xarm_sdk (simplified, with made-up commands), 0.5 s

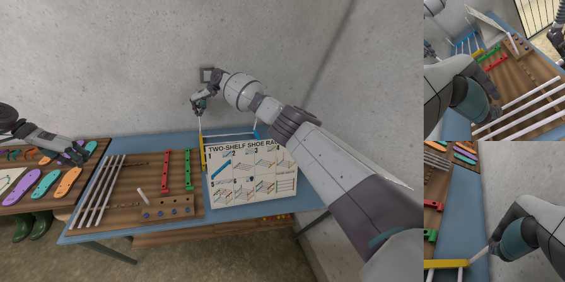R 941 -23 198, 0 4 -100, 42 91 3, 0, tips 20 51 153, 25 64 155, 9 54 85. L 615 510 204, 0 0 -100, 0 100 0, 12, tips 21 -42 153, 29 -74 155, 6 -74 154. Base. Head -7 43. Camera 170 -10 691, 72 -9 -69, -12 -99 0
right.set_servo_cartesian([941.3, -22.6, 198.2, 178.0, -0.7, 155.3])
right.set_gripper_position(0)
right.move_thumb(19.9, 50.8, 152.6)
right.move_index(25.4, 63.7, 154.7)
right.move_middle(8.9, 54.4, 85.0)
left.set_servo_cartesian([615.4, 510.1, 204.3, -179.8, -0.3, -179.7])
left.set_gripper_position(85)
left.move_thumb(21.3, -41.9, 153.3)
left.move_index(29.5, -74.3, 154.8)
left.move_middle(5.6, -74.3, 154.3)
base.move(0.0, 0.0, 0.0)
head.move(-6.9, 43.5)

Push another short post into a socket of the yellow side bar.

right.set_servo_cartesian([941.8, -25.3, 179.0, 178.5, -0.9, 155.2])
right.move_thumb(26.3, 89.1, 132.7)
right.move_index(33.3, 26.2, 132.9)
right.move_middle(8.9, 55.4, 79.2)
left.set_servo_cartesian([617.6, 510.1, 203.5, -179.8, -0.3, -179.7])
left.set_gripper_position(83)
left.move_thumb(21.7, -42.6, 152.8)
left.move_index(29.4, -74.2, 154.9)
left.move_middle(5.7, -73.8, 153.7)
